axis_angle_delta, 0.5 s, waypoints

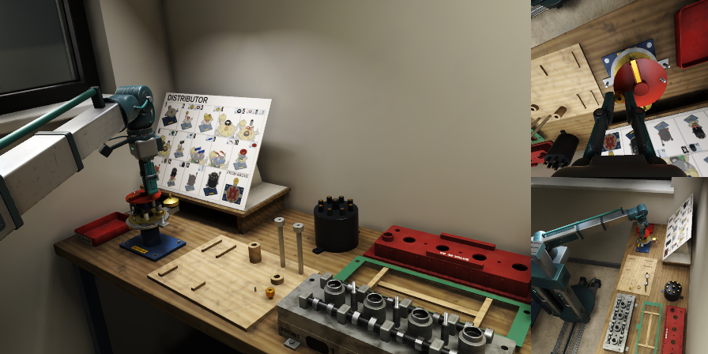R 344 -705 186, -1 0 -100, 96 -29 -1, 18. Base. Camera -609 -66 587, 62 -71 -34, -77 -63 -8

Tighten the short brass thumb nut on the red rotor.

position: 0.1 0.0 -0.3; rotation: 0.00 0.00 -1.00 75.5; gripper: 1.2
base: 0.0 0.0 0.0
